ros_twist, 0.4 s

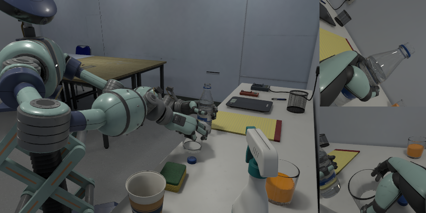R 589 -317 66, 40 48 -78, 78 -63 1, 73, tips 15 5 124, 24 97 126, 6 90 125, -10 41 66. L 690 -237 104, 8 -100 0, -100 -8 2, 23, tips 16 -34 122, 21 -79 125, 4 -65 122, -12 -72 120. Camera 307 -1018 451, 22 91 -35, 97 -24 -2

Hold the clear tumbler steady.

right_twist: {linear: {x: 0.000, y: 0.000, z: 0.000}, angular: {x: 0.00, y: 0.00, z: 0.00}}
right_gripper: {position: 0.054}
right_thumb: {thumb_x: 0.003, thumb_y: 0.040, thumb_z: -0.003}
right_index: {index_x: -0.003, index_y: -0.024, index_z: 0.003}
right_middle: {middle_x: 0.000, middle_y: -0.014, middle_z: -0.001}
right_ring: {ring_x: 0.000, ring_y: 0.001, ring_z: -0.010}
left_twist: {linear: {x: 0.000, y: 0.000, z: 0.000}, angular: {x: 0.00, y: 0.00, z: 0.00}}
left_gripper: {position: 0.008}
left_thumb: {thumb_x: 0.000, thumb_y: 0.000, thumb_z: 0.000}
left_index: {index_x: 0.000, index_y: 0.000, index_z: 0.000}
left_middle: {middle_x: 0.000, middle_y: 0.000, middle_z: 0.000}
left_ring: {ring_x: 0.000, ring_y: 0.000, ring_z: 0.000}
